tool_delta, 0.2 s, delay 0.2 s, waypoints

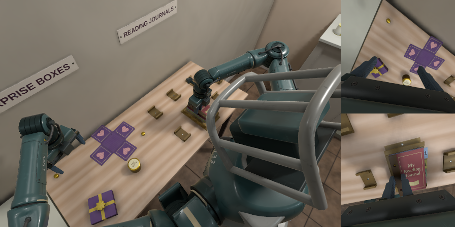R 123 744 539, 0 100 1, 68 -1 73, 18. L -366 637 261, -1 100 1, 39 0 92, 110. Base. Camera 822, -1 82 57, 100 1 0

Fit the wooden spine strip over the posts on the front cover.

R500501501500500501496 L499500500 B500500500
